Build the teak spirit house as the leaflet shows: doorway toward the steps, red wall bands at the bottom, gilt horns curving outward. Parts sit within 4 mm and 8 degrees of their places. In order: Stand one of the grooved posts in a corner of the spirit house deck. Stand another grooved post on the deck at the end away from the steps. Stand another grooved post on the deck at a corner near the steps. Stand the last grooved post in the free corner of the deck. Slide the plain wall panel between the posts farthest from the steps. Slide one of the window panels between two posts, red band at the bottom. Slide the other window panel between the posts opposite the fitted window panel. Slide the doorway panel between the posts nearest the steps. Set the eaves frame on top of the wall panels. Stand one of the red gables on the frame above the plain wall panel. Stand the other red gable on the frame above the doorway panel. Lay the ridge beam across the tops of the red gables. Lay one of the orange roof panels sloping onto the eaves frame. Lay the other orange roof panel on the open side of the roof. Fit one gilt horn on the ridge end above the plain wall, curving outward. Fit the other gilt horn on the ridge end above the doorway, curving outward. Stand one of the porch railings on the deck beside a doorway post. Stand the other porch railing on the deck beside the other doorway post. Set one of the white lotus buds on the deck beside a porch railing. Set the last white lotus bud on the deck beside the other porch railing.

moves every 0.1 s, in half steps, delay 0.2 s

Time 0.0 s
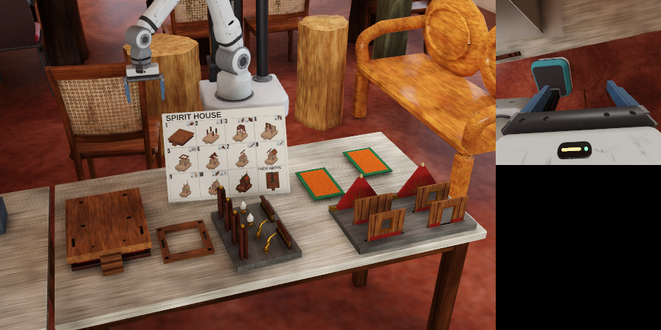C531 R404711716500600500402500482110e461606773

hold
R500496500
R500484500e500484500
R500468500e500468500
R500454500e500456500
R500446500e504454503
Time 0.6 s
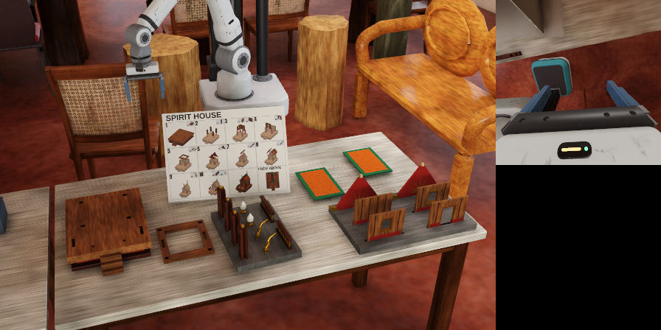C531 R404708716500600500402500482110e462603773

R500446500e504454503
R500454500e500456500
R500458500e500456500
R500458500e500456500
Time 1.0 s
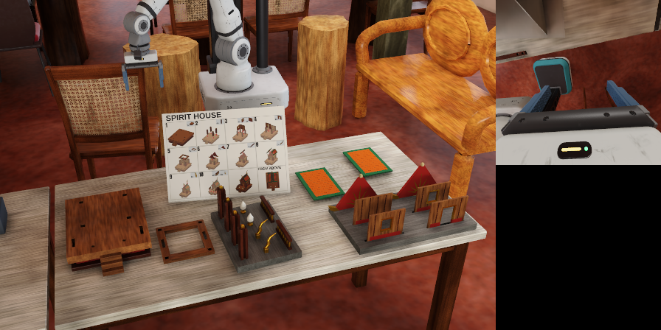C531 R404697716500600500402500482110e462593773

R500458500e500456500
R500456500e500456500
R500460500e499456498
R500468500e495458496
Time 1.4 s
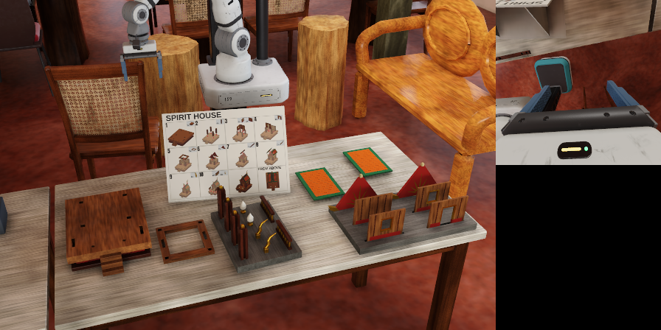C531 R404688716500600500402500482110e462584773

R500484500e495474496
hold
hold
hold
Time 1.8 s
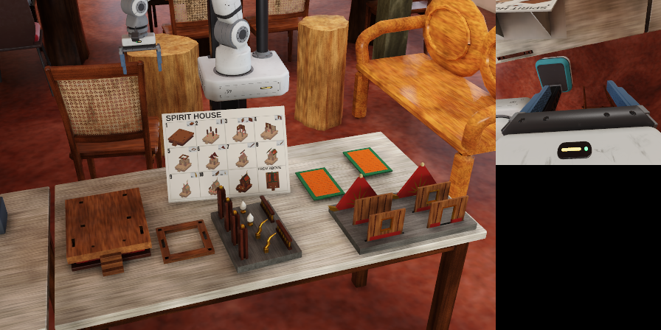C531 R404684716500600500402500482110e461579772

hold
R500498500
B504500496
B513500488
B523499475
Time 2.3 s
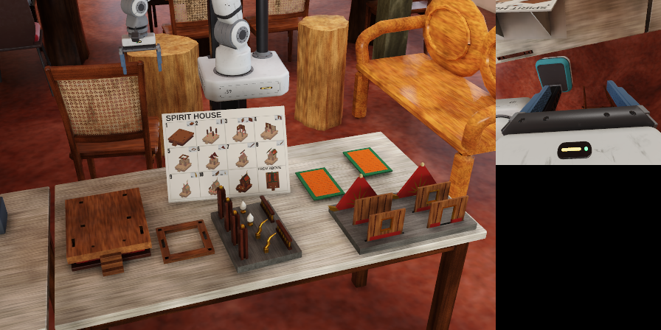C531 R404684716500600500402500482110e462579772

R500502496 B533499461
B540499451
R498500501 B545498442
B545497438
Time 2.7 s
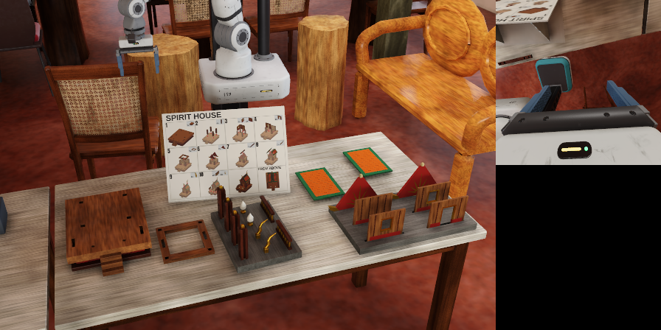C531 R401684709500600500401500487110e461579761

R497500499 B542497439
B535497445
B527495458
B516494476
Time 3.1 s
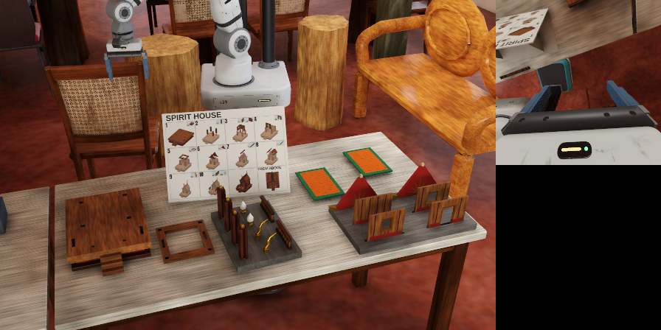C531 R391684703500600500400500501110e458579747

B508494494
R505496504 B511493512
R503498501 B520493531
B531495554
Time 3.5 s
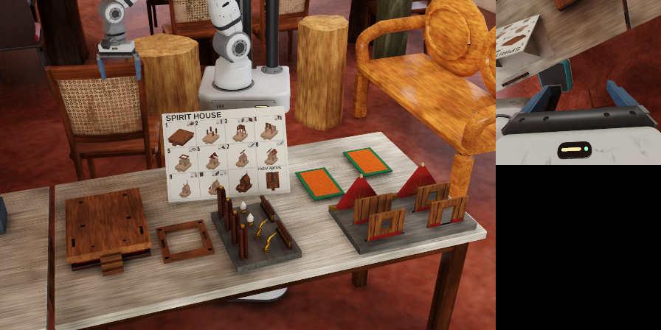C531 R388684701500600500400500505110e458579742

R500502491 B539497579
R504498498 B545498597
B546501607
R503500496 B544502608
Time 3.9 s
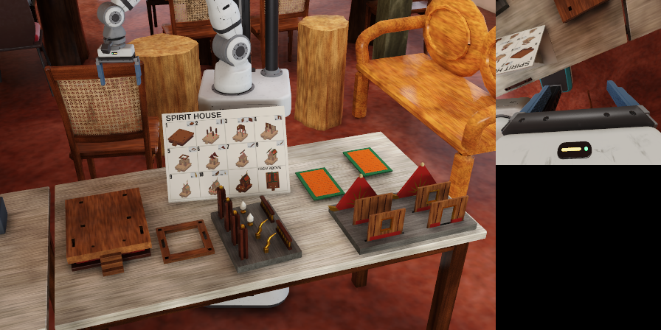C531 R394684678500600500400500497110e460579725

B538502601
R497500504 B531504584
R501500502 B519506558
hold
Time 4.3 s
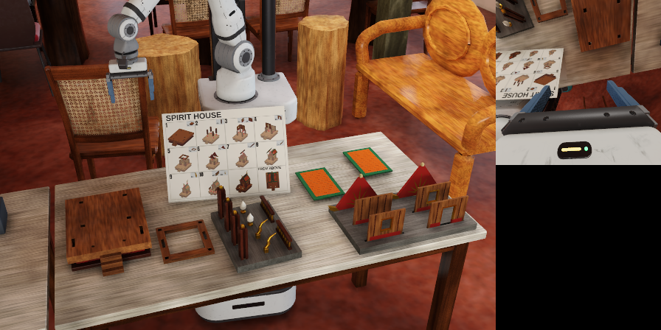C531 R412684646500600501402500478110e467579706

R493498508
hold
R500500500
hold
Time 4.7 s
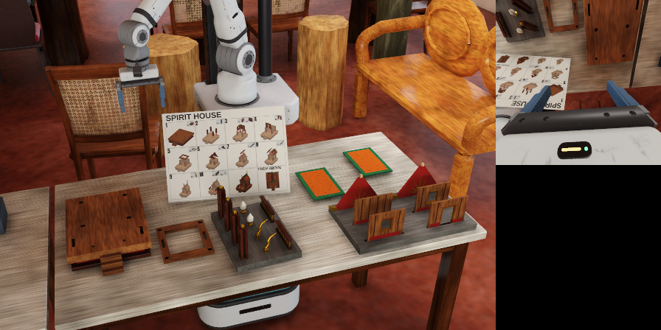C531 R416684642500600500404500473110e468579703

hold
hold
hold
hold
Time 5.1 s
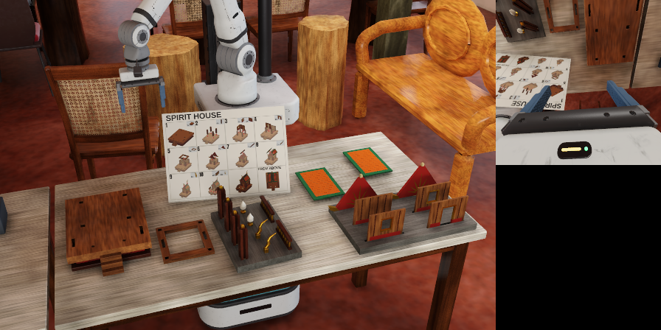C531 R416684641500600500404500473110e468579703

hold
R515508485500500500460 B500500500
R535520468500500500460
R553534446500498500460
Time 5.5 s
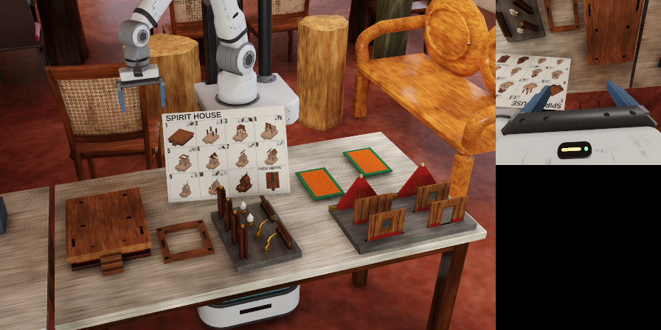C531 R416684641500600500404500473110e468579702

R564540434500498500460
R572544427500498500460
R574544426500498500460
R575544428499498498463
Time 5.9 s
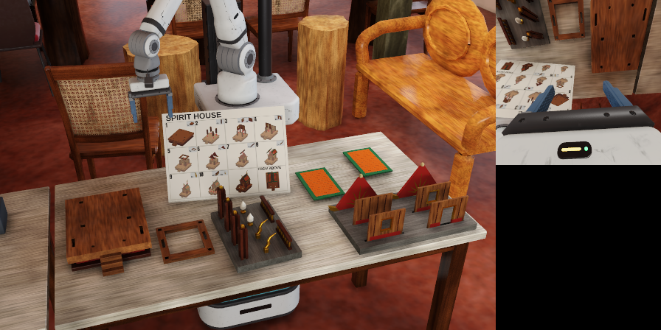C531 R428691629500600501404500472086e469581693

R575544428
R574546426
R574546426
R574544426497498499500
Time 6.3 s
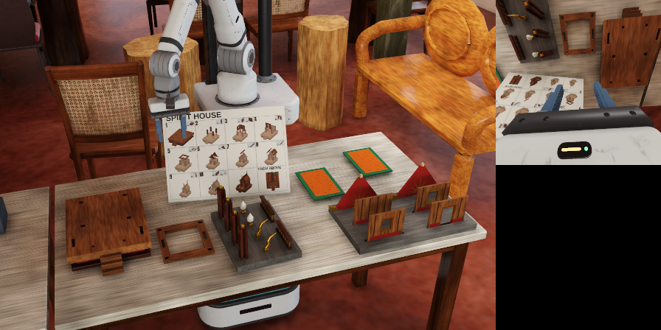C531 R443701614500600501404500471050e471586681

R574544426
R574544426
R574546426500498500500
R574546426
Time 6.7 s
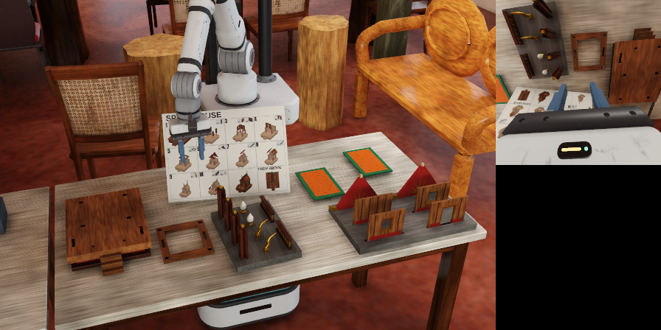C531 R459710599500600500405500470044e476594667

R574544426
R572544427497498499500
R572544427
R573546429499498498500
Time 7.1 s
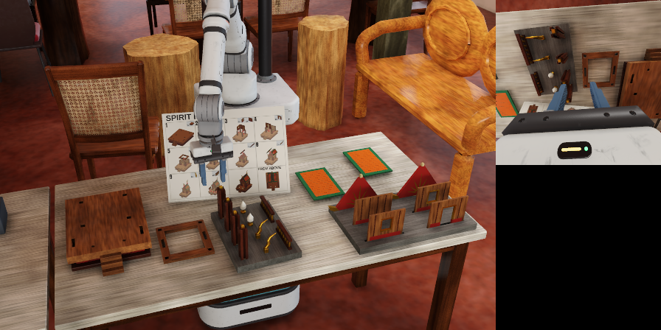C531 R476721581500600501405500469044e482604654

R569548433
R550548450
R530542468
R513524486
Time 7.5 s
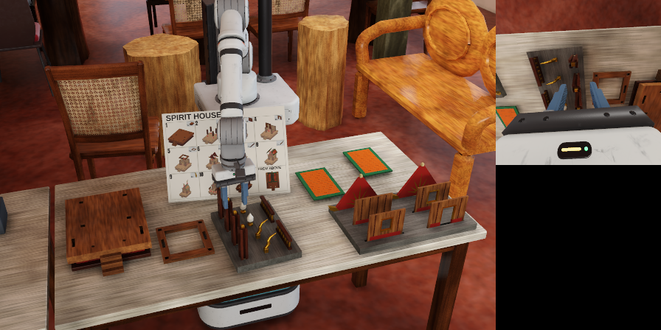C531 R488730569500600501405500468044e489617643

hold
hold
hold
hold
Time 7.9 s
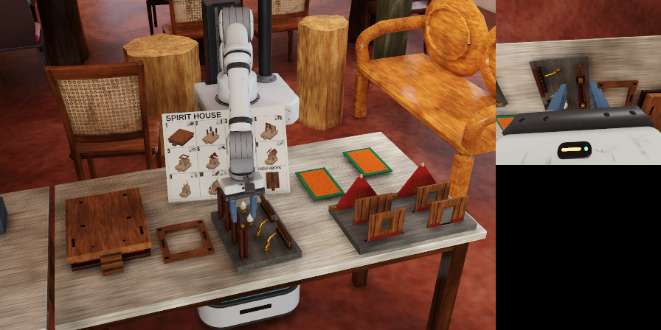C531 R491734566500600500405500468044e490620641

R495518496498498501500
R493540490
R493558492
R498564496
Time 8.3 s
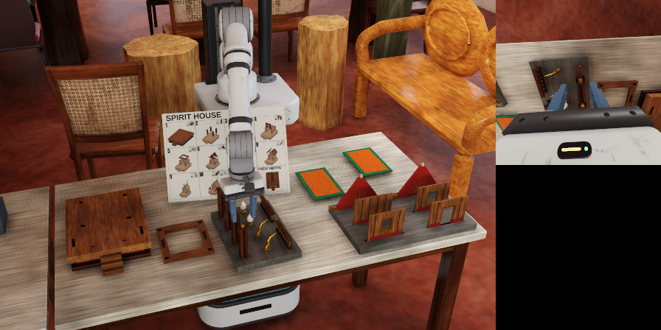C531 R490738565500600500405500467044e490623639

R500560500
R500550500
R500530500
hold
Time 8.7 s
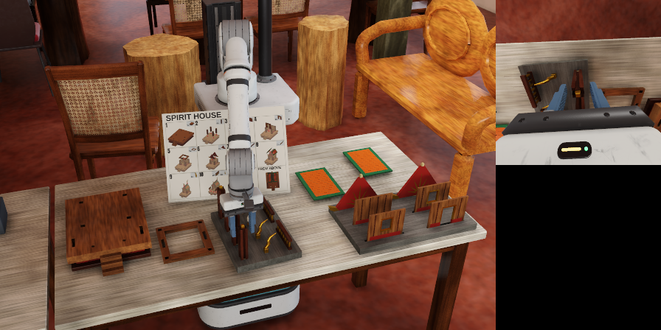C531 R490751565500600500405500467044e489630635

hold
R500498500500500500460
R500500500500500500460
R500500500500500500460
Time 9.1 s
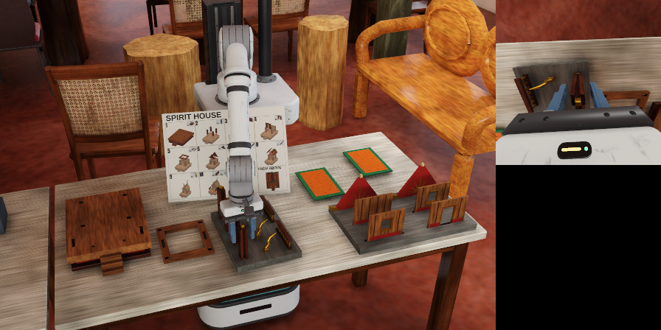C531 R490752565500600500405500467044e490631635

hold
R500498500500500500465
hold
hold
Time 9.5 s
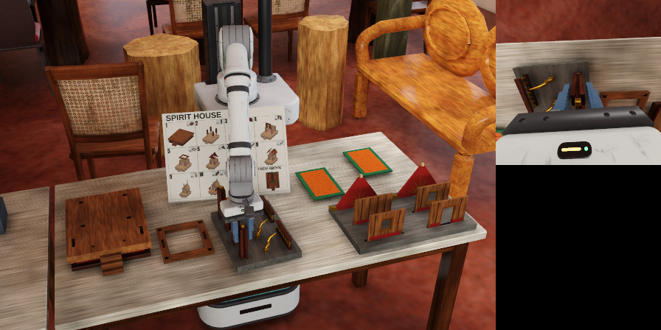C531 R490752565500600500405500467022e490631635

hold
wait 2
R500480500
R498456501
R491432505
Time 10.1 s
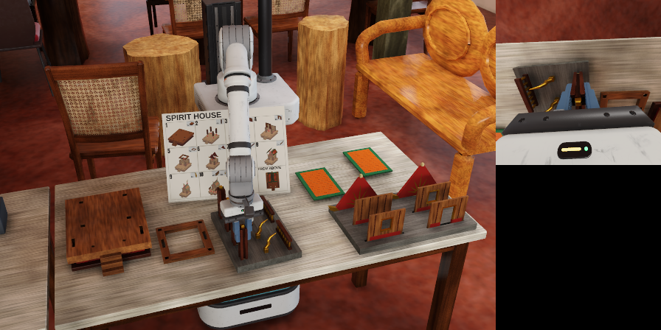C531 R490751564500600500405500467021e490631635

R479424511500502500500
R452438524
R426460535
R407482543
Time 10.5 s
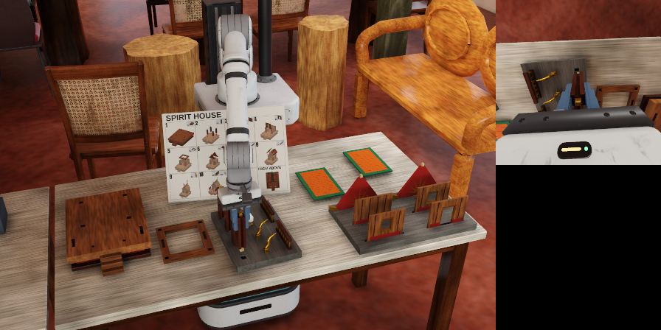C531 R487738566500600499405500468021e487621641

R400492547500502500500
R399496548
R398494546
R399496548
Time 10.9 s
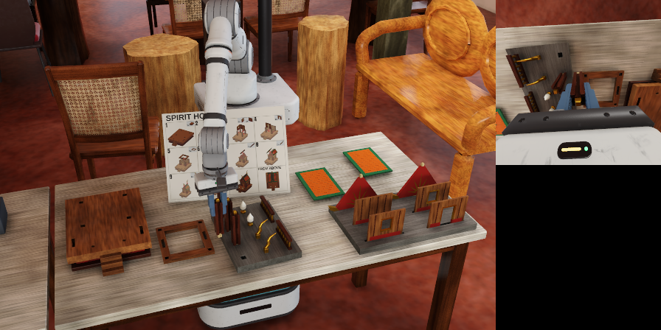C531 R468734575500600499405500469021e476614646

R399496548501502502500
R397496549
R396496547
R398496546
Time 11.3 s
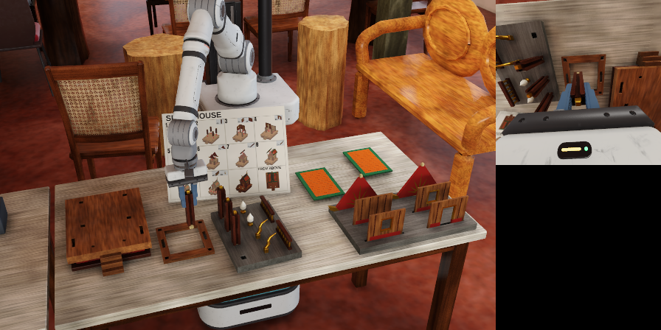C531 R447734585500600499405500470021e465611651

R398496546
R399496548500502500500
R399496548
R399496548
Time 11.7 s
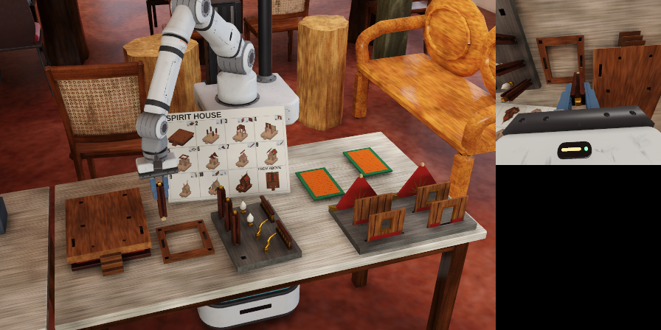C531 R425733595500600499405500470021e453610657

R398496546
R398496546501502502500
R399496548
R399496548
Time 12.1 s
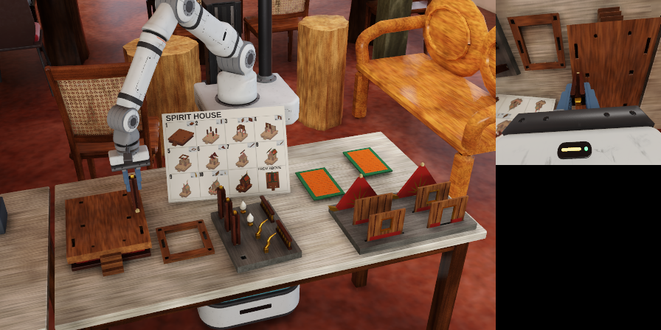C531 R401732606501600499404500471021e442611662

R399496548
R398498546
R398498546501502502500
R402500546
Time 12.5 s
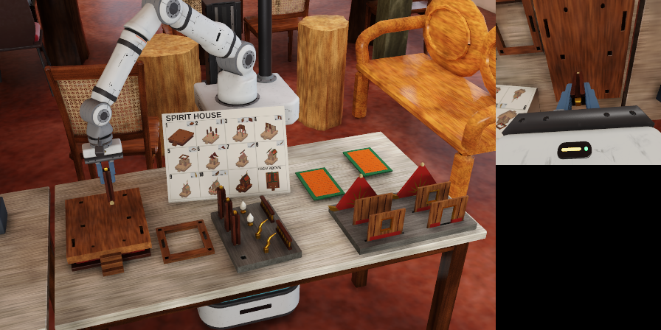C531 R382731615500600499404500471021e431614668

R409506542
R430518531
R456528519
R480522509
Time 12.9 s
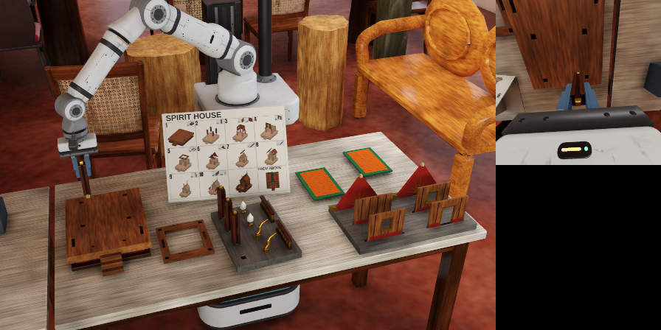C531 R363732624500600500404500472021e421620672

hold
hold
hold
hold
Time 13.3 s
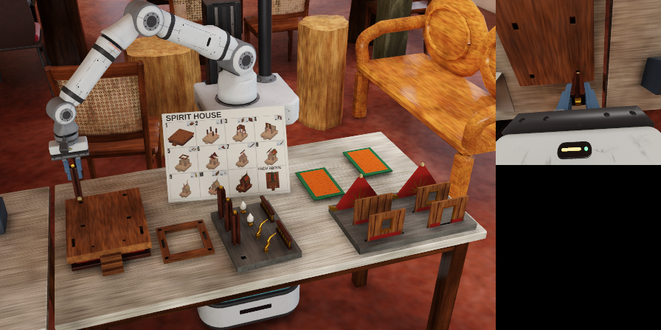C531 R359736626500600500404500472021e419623672

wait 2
R503508501
R503518501
R503522501
R500518500
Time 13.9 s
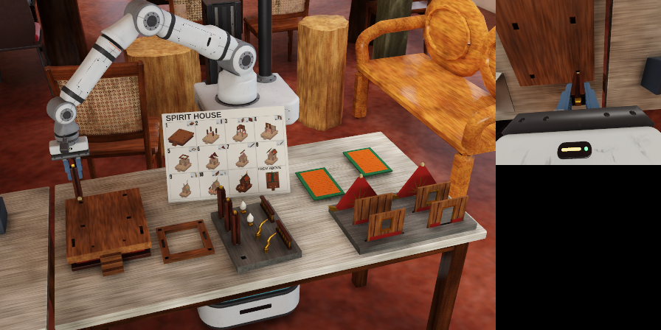C531 R359737626500600500404500472021e419624672

R500520500
R500522500
R500516500
hold
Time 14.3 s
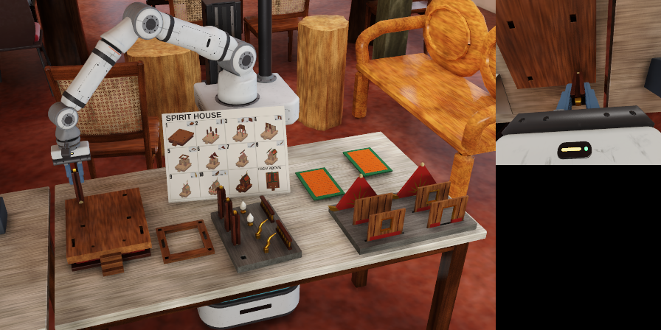C531 R359742626500600500404500472021e418626671

hold
R500500500500500500514
hold
hold
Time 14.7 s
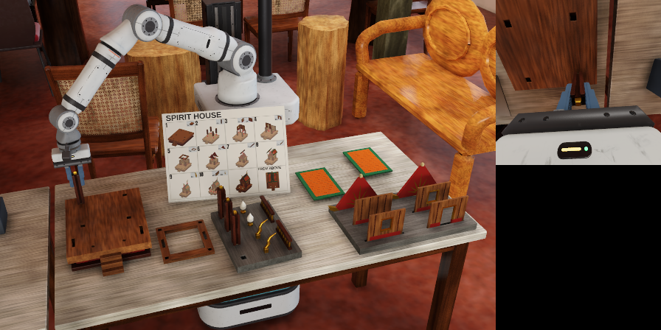C531 R359743626500600500404500472022e418626671

hold
hold
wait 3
R500478500
R500456500
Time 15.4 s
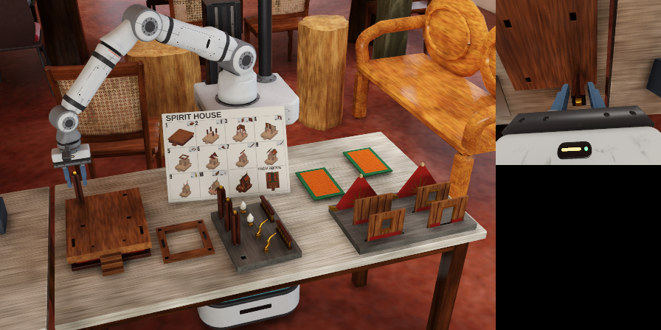C531 R359743626500600500404500472035e418627671

R501438502
R501432502
R504428498
R513430495
